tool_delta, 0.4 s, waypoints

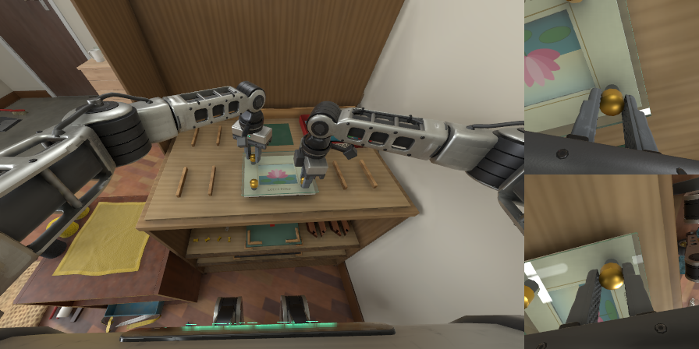R 131 423 323, 0 100 0, 2 0 -100, 25. L -30 424 423, 0 100 0, -89 0 45, 25. Base. Camera 1272, 0 78 63, 100 0 0

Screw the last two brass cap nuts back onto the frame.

R500499500500500505494 L500499500500500505494 B500500500
